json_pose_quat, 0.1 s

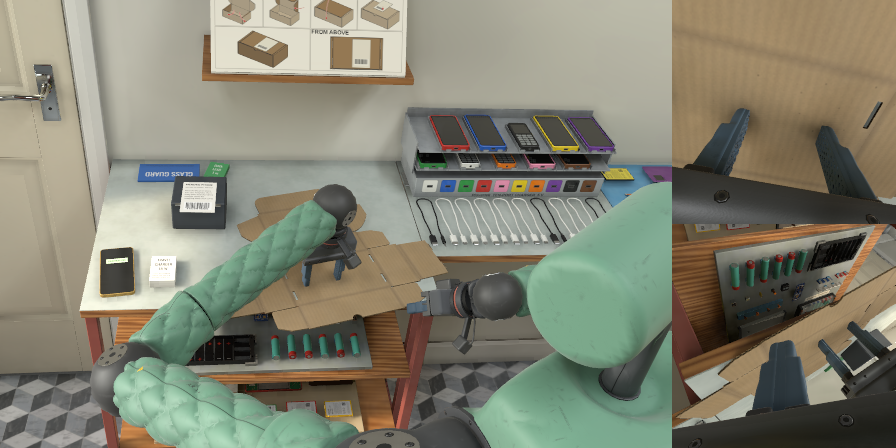R 609 -101 44, 66 38 -66, -14 91 39, 0. L 778 32 16, 13 0 -99, 0 100 0, 61. Base. Camera -291 508 1062, 72 -33 -61, -36 -93 8
{"right": {"position": [0.609, -0.101, 0.044], "rotation": [0.359, 0.006, 0.910, 0.209], "gripper": 0.000}, "left": {"position": [0.778, 0.032, 0.016], "rotation": [0.067, 0.002, 0.998, 0.000], "gripper": 0.061}, "base": [0.000, 0.000, 0.000]}

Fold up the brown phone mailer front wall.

{"right": {"position": [0.610, -0.101, 0.043]}, "left": {"position": [0.781, 0.033, 0.004], "rotation": [0.072, 0.003, 0.997, 0.001], "gripper": 0.062}}
